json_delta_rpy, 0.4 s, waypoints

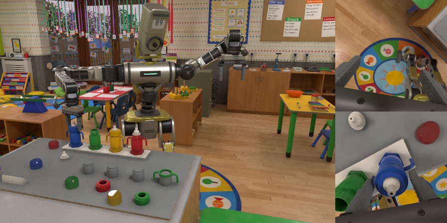R 221 -419 121, 0 0 -100, -66 -75 0, 66. L 337 386 370, 0 0 -100, 0 -100 0, 110. Base. Camera 1593 -222 571, -94 20 -27, 21 98 0

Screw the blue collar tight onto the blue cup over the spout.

{"right": {"position": {"x": 0.1, "y": 0.0, "z": 0.1}, "rotation": {"roll": 0.0, "pitch": 0.0, "yaw": 5.2}, "grip": 0.44}, "left": {"position": {"x": 0.2, "y": -0.2, "z": 0.0}}}
